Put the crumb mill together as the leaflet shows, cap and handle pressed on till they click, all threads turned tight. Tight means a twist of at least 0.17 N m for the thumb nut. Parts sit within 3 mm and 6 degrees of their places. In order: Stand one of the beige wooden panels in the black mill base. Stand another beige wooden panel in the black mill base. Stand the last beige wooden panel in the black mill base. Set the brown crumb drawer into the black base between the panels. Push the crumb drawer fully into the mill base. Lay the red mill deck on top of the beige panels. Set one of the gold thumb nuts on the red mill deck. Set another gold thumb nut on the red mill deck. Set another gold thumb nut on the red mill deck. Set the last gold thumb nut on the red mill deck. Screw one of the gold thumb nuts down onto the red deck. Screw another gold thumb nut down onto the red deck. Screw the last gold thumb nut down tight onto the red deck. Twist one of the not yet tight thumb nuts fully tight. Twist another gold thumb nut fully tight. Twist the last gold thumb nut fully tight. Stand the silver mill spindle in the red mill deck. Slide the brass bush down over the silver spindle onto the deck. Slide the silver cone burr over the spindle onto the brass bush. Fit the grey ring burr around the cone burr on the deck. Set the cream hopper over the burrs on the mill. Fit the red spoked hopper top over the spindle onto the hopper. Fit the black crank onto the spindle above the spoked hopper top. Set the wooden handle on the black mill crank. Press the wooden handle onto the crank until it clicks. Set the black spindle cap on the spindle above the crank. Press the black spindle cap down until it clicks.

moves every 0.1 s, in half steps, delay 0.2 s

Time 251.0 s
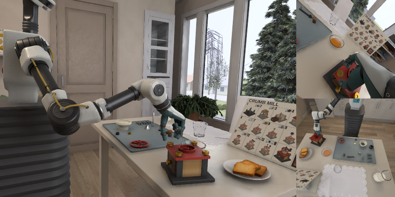C506 R523559455500600500583500556047t514516624i524577625m507577625r490540566l479539560e432533415

R497498500t501501500i500499500m500499500
R497506500t501505500i500495500m500495500
R497516500
R497524500500498500500i500495500m500495500
R499524502t500503500i500495500m500495500
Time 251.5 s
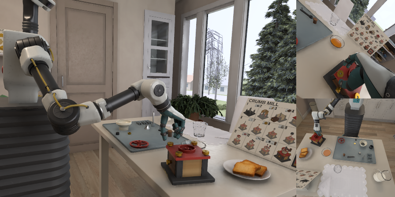C506 R523559455500600500582500557044t515517624i524576625m507576625r490540566l479539560e432533416

R499518502t500503500m500495500
R497510500i500495500m500495500
Rt500503500i500495500m500495500
Rt500503500m500495500
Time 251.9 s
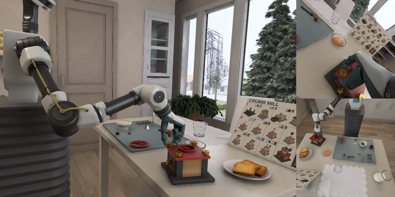C506 R524564455499600500582500558034t515521624i524570625m507570625r490540566l479539560e431535417

Rt500503500i500495500m500495500
Rt500503500i500495500m500495500
Rt500503500i500495500m500495500
Rt500503501i500501500m499500500
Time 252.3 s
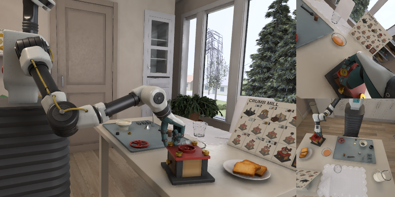C506 R523566455499600500582500558024t515525624i524564625m507563625r490540566l479539560e430535417

R497498500t500502500i499498499m499498499
Rt501511497i499493498m499494497r500500498l500500498
Rt502522492i498487496m500488495r500500497
R497496500501506498500t502527489i498484494m500486493l501500497
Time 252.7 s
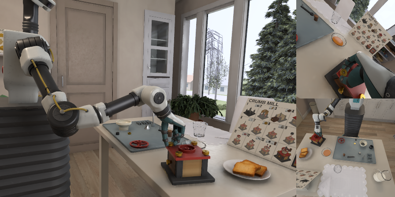C506 R524565455500600500582500558020t516527624i524563626m506562626r490540566l479539560e430535417

R497496500501530498500t502523492i498487495m500489495r500500497l501501497
R496496502498556499500t502523492i497486495m499488495r500500497
R496496502497572500500l500500498
R496496502500576500500t504525491i497485495m499487494r500500497l500500498
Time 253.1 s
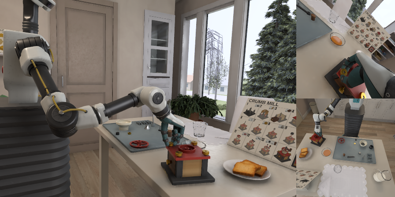C506 R524566455500600501586500550015t515530623i525561625m507560625r490540563l479539557e429536417

R497496500500576500500t505527489i497484494m499485493l500500498
R497496500500576500500r500501497l500501498
R497496500497578500500l500501498
R499496502497578500500l500501498
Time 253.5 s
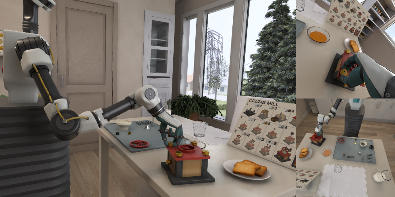C506 R524566455500600501600500500015t514530624i525560625m507560625r490540559l479540554e427544430

R498496503499570502500i497484494r499501499
R496496502500560500500t508528489r499501499l500501499
R497496500500544500500
R497496500499530502500
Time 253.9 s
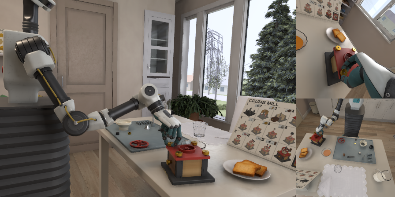C506 R524566455500600500586500448014t511530623i524560625m506560625r490541557l478541552e429546447

R496496502499516502500t512528489m499484492r500502499
hold
hold
R497494500t510521493i497489496m499487494
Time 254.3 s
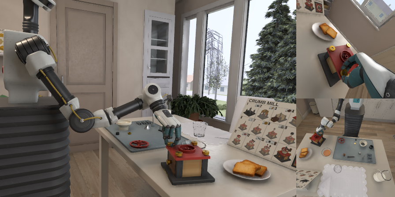C506 R524566455500600500571500430014t510530623i525559625m506560625r490542556l478542551e432545454

Rt504507499i499496499m499496499r500499500
R496492502t500499500i500501500m500501500
R496492502500494500500t500497500i500503500m500503500
R499494502500462500500t500495499i500505499m500505499
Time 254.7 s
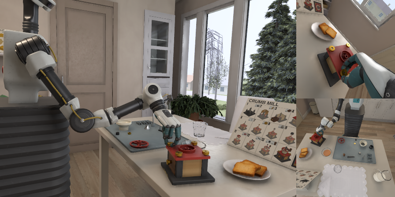C506 R524566455500600500571500430016t510529624i525559625m507561626r490543556l478542551e432545454

R497494500500426500500t503491500i500511499m500510499r500499504l501498502
R496496499500408500500t504494501i499510500l500499503
R497496500501404498500t504497501i499506501m500505500r500499507l501498506
R499496502501404498500t502501501r500499505l500499505
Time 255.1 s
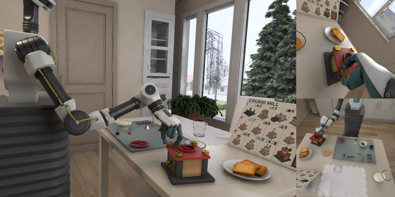C506 R523565455500600499591500458030t511523623i525568625m507569625r490542558l479541552e430546447

R499496502500402500500r500499505l500499502
R499496502502402501500t501501500r500500502l500500502
R497496500503410500500r500500502
R497494500503444500500
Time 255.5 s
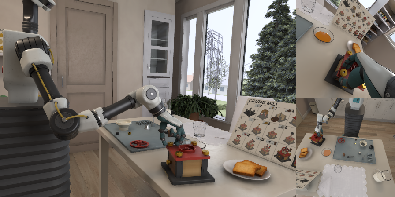C506 R524565455500600499596501527034t514522624i524571626m507571625r490540564l478539557e428542426

R497494500503478500500l500500501
hold
hold
Rl501500501
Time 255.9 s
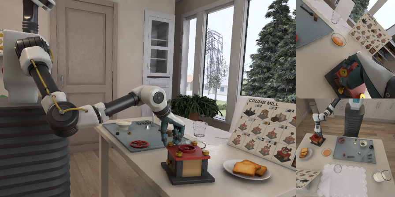C506 R523565455500600500582500558034t515522624i524571626m507571625r490540566l478539559e430535417

hold
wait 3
R496500502t500504500i500494500m500496500
R496502502498500499500
Rt500504500i500494500m500495500
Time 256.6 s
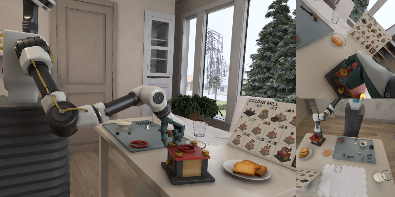C506 R523565455500600500582500557033t515522624i524571626m507571625r490540566l479539560e430535416

Rt500504500i500494500m500495500
Ri500494500
R499496502500502500500t500503500i500494499m500495500
R499496502500514500500t500504500i500498499m500495500
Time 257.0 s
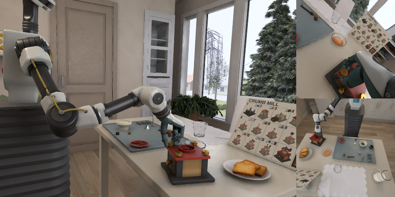C506 R523566455500600500582500557021t515527624i524563626m507565625r490540566l479539560e430536417

R497496500500526500500t500499500m500495500
R497496500500532500500t501511497i499494498m499496498r500500499l500500499
R497498500500532500500t503521493i498488496m499491495r500500497l500500497
R497496500500520500500t503522493m499491495
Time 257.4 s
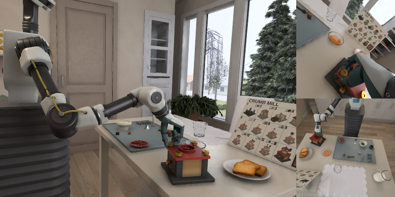C506 R523566455500600500588500547019t515528624i524561625m507563626r490540566l479539560e429537418

R497496500498508499500t504521493i498489497m500491496r500500497
Ri497489497r500500497l501501498
Rt505524492i497487496m500490496l501501498
R498496499500504500500t506528489i496485494m499487494r500500497l501501498
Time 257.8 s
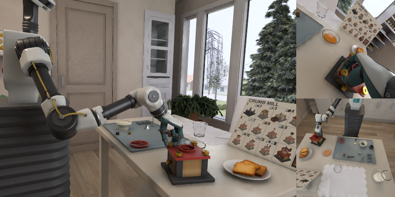C506 R523566455500600500593500536015t513530624i525559625m506562625r490540563l479539557e428539421

R498496499500530500500t506529488r500500497l500500498
R498496499500560500500i496484494l500500498
R498496499500576500500r500501497l500500498
R500496497497578500500
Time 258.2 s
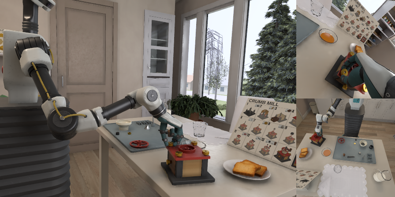C506 R523566455500600500597500522014t512531624i524559625m506562625r490540559l479540554e427541423

R500496497497578500500t512528488m500486493l500501498
R498496496497574500500t515529489r499501499
R497496498500564500500
R496496502500552500500t517529488i497484493r499501499
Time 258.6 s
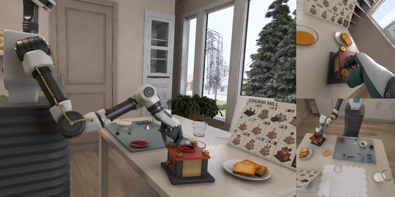C506 R524566455500600500595500468013t507532623i524559626m507562625r490541557l479541552e427546439

R496496502497532500500
Rt521528488m499489495r500502499
hold
Rt523528488i495483493
